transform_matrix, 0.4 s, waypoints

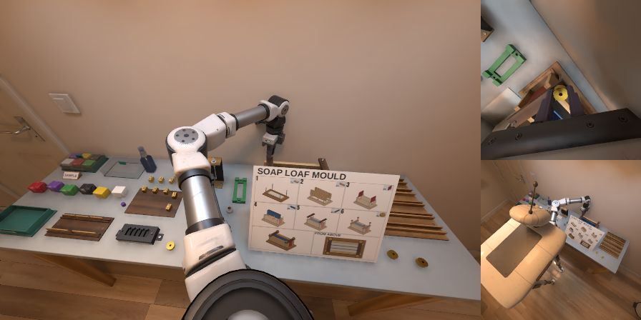R 832 -70 994, 0 -1 -100, 91 -42 1, 24. Base. Camera 251 9 1487, 73 7 -68, 10 -100 0
matrix: 0.425 0.905 0.003 0.832 0.905 -0.425 -0.011 -0.070 -0.009 0.008 -1.000 0.994; gripper: 0.024
base: 0.000 0.000 0.000

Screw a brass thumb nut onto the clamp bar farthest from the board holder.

matrix: 0.972 0.234 -0.006 0.834 0.234 -0.972 0.001 -0.072 -0.006 -0.002 -1.000 0.995; gripper: 0.000
